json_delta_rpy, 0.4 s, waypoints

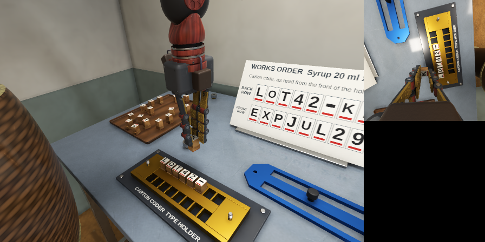R 350 -326 109, 1 1 -100, -83 56 0, 19. Base. Camera -24 -451 370, 81 33 -49, 32 -94 -9

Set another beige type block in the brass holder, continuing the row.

{"arm": {"position": {"x": -77.3, "y": -51.3, "z": -9.6}, "rotation": {"roll": -0.2, "pitch": 0.5, "yaw": 9.3}, "grip": 0.09}, "base": {"forward": 0.1, "left": 0.0, "turn_left": 0.0}}
